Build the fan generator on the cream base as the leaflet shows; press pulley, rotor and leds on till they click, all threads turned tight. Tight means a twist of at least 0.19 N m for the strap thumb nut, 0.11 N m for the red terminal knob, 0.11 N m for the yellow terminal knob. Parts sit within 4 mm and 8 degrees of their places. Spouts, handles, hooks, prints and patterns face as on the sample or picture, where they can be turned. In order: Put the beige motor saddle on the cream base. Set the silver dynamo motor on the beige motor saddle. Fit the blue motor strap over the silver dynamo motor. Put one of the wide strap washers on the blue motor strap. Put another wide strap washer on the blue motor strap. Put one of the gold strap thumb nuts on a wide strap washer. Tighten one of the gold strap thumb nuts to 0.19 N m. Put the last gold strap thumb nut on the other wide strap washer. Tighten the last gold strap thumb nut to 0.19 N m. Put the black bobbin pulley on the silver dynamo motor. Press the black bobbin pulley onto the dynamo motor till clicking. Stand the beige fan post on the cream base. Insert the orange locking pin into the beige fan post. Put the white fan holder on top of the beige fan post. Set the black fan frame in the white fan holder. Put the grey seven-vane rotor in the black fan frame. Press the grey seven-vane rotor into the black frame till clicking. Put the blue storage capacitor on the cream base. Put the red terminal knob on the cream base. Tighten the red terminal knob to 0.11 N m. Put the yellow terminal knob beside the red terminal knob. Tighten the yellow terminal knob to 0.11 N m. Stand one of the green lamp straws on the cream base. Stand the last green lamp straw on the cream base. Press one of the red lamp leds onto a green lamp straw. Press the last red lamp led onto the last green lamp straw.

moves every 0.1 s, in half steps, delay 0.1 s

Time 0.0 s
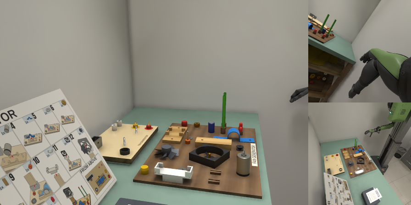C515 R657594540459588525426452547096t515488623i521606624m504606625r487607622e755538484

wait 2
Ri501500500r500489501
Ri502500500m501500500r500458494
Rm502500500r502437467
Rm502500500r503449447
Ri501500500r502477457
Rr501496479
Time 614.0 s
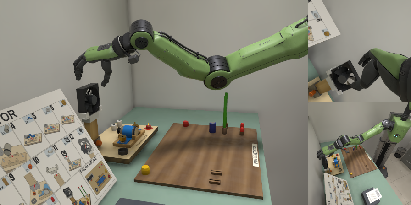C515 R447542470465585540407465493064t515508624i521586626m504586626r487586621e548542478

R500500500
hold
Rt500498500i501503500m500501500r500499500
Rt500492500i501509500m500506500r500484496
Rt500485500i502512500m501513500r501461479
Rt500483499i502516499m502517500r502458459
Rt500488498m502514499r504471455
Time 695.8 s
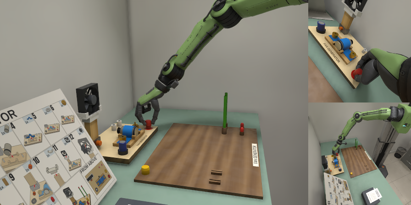C515 R489595515500600497400500508017t515530624i523561625m506562624r490542557e561492509

R503500505473562508500
R503500505472558510500t501511497i499493498r500501500
R506498503476550511500i499494498m500496499
R504500501482538510500
R504498501487528508500t501512497i499492498m500495499
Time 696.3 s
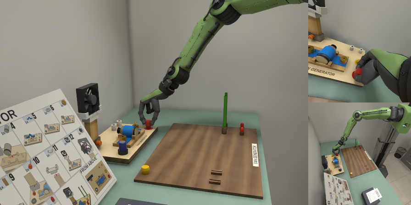C515 R489595515486597479416500555017t515530624i524562625m506563624r490543556e561491509

R504498501493516505500t501510497i499494498m500496499
R502498500498506502500
Rt501512496i499492497m500494498
Rt501514496
Rt501511497i499493498m500495499
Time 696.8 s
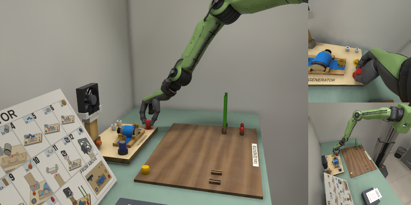C515 R490595515481595477422500563018t515530624i524563625m506563624r490543556e561491509

Rt500504499i499498499m500498499
R502500500t500499500i499501500m500501500
R502500500500498500500t500498500i500502500m500502500
Rt500497500i500503500m500503500
R500500500505490497500t500496500i500504500m500504500
R498500500507482495500i499507500m500505501r500498504
R496498497511472491500t500497501i500505500r500499505
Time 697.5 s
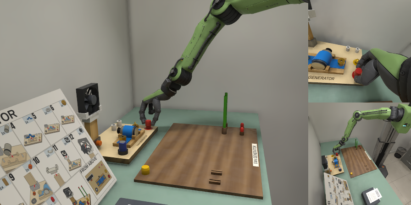C515 R490595515484596478418500557028t515525624i524568626m506568624r490543557e562491509

R496498497516464490500r500499505
R497498495521452491500r500499505
R497500495525442491500i500499500r500499505
R497500495527438494500r500499504
R499500496525436495500
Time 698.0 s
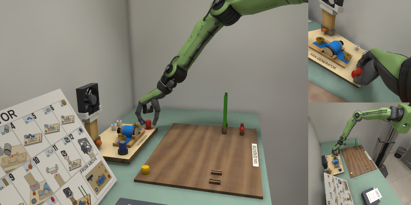C515 R489595515498600494401499517031t515523625i524570626m506570625r490541565e562492509

R501500496518436499500
R500500498512438502500
R502500498516438504500
R505500497521436507500
R503500496523434511500
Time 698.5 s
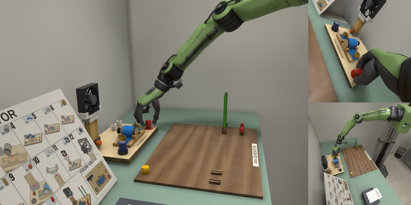C515 R490595515496599509408500461031t515523625i524570626m506570625r490540566e564498509

R505500497522434513500
R504500499522436515500
R506500499520438519500
R506502499517438523500
R508502499517442525500
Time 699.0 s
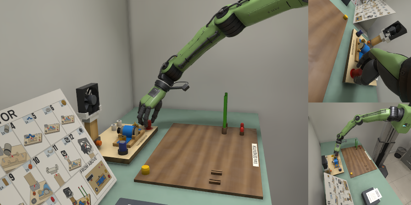C515 R490595515472594519444500417031t515523625i524570626m506570625r490540566e566503509

R506502501513452522500
R506500501509462521500
R504500501508472517500
R504500501506480513500t500506500i500495500m501496500
R502500500503490506500m501495500
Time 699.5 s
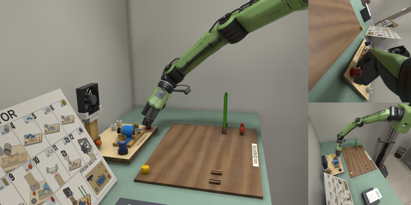C515 R490595515451586514473501404030t515525625i524569626m506569625r490540566e568508508

Rt500506500i500494500
Rt500506500i500494500m500495500
R500500500498502498500t500500499i500494500m500495500
R500500500499508496500t500502499i500498499m499500500
R498500500497514492500t501510497i499496498m499498498r500500499
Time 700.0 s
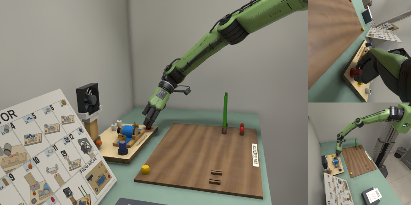C515 R490595515452586514472500404020t515528625i524562626m507564626r490540566e568508508

R496498499496522485500t501518495i498494497m499495497r500500497
R496498499492530483500t502521493i498491497m500492496
R494496497489540478500t502520494i498490497m500492497r500500497
R494496497485550476500r500500497
R494496499483556477500
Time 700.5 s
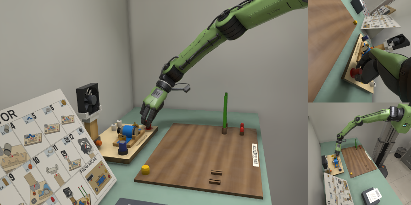C515 R490595515472594519444500417017t514531624i524563625m506563624r490541562e566503509

R494496499483560479500t503519494r500500497
R494496501480562483500
R496496501480564485500r500501497
R496498501478566487500
R496498501477564491500
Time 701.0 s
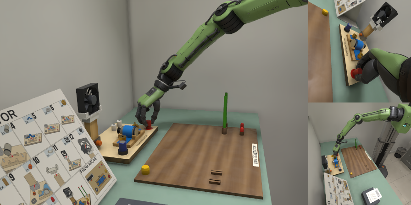C515 R490595515495599510409500459016t514531624i524563625m506563624r490541558e564498509

R496498501481562493500t503518494i498489497m500493498r500501498
R498498502484562496500
R500498502484562500500
R502498502481564503500
R501498504477564505500
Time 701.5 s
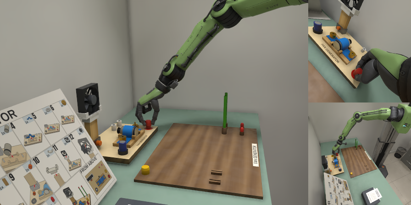C515 R490595515498600493402499519016t514531624i523563626m506562624r490542556e562493509

R501498504473562506500
R503498505474556511500
R504498503478550511500
R504498501482540510500
R502500500487530508500
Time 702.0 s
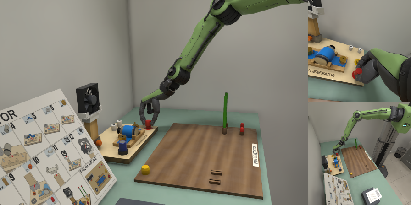C515 R490595515485596479418500557016t514531624i523563626m506562624r490542556e561491509

R502498500491516505500
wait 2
Rt503514496i499492497m500496499r500501500
Rt501505499i500497499m500499500r500501500
R500500500500498500500t500499500i500501500m500501500r500499500
R500500500502496500500t500498500i500502500m500502500r500499500
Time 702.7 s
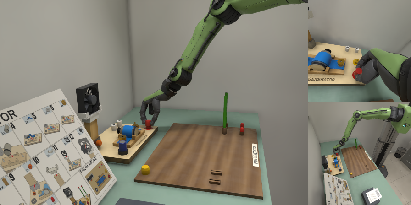C515 R490595515481595476422500563017t514531624i524563626m506563625r490543556e562491509

R500498500504490499500t500497500i499503500m500504500
R498498498507484495500t500496500i499504500m500505500
R496500497511472491500t501495500i500506500m500506501r500499504
R496500497516462490500t501496500m500503501r500499506
R494498497521452491500i500502499r500500507
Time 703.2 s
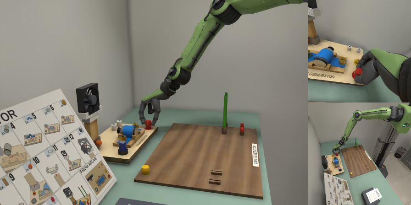C515 R490595515489597480413500550029t514525624i523570626m506569625r490541558e562491509

R497498495525444491500r500499506
R499500496527438494500m500501500r500499504
R499500494525436495500r500499503
R499500496520436499500
R500500498514436502500
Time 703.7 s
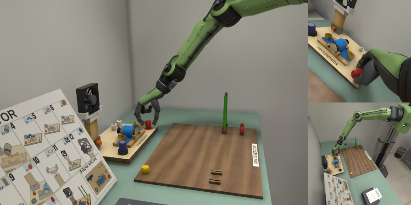C515 R489595515500600500400500500032t515524624i523570625m506571625r490540566e563494509

R502500498516436504500
R505500497521436507500
R505500497523436511500
R505500497522434513500
R504500499522436517500
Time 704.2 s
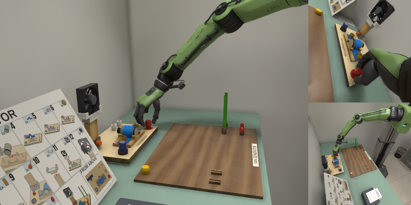C515 R490595515490599514416499445032t515524624i523570625m506571626r490540566e565500509

R506500499520438519500
R508502499517440521500
R508500501517442525500
R506502501513452524500
R504502501511462522500
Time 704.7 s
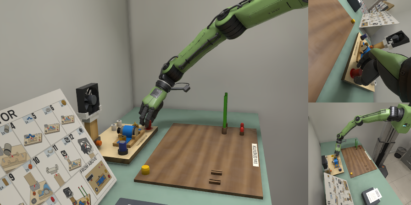C515 R490595515463591518456500410032t515524624i523570625m506571626r490540566e567506509

R504502501508472517500
R504500501504480513500t500505500i500497500m500495500
R502500500503490506500i500496500
Rt500505500m500495500
Rt500505500i500496500m500494500
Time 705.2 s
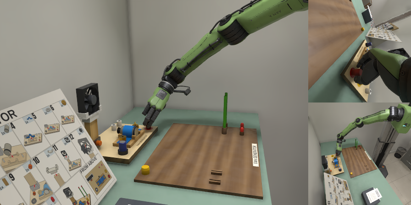C515 R490595515450585514474500403024t515528624i523567625m506566626r490540566e569508508

R500498500498502498500i500496500m500495500
R500498500497508495500t500499500i500496500m500497500
R498498500497514492500t500502499i501500500m500498499
R496498499496522485500t501509498i500498499m500495498r500500499
R496498499492530483500t502517495i499495498m500492496r500500497
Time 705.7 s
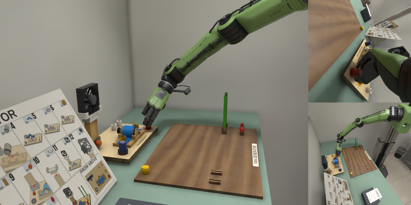C515 R490595515455588516467500405020t515528625i524565625m506563626r490540566e568506508

R496498499489540478500t502521494i498492498m499490496
R494498497487550476500t502519494r500500497
R494498497485556478500i499492498r500500497
R494496499481560479500
R494498501480562483500r500500497
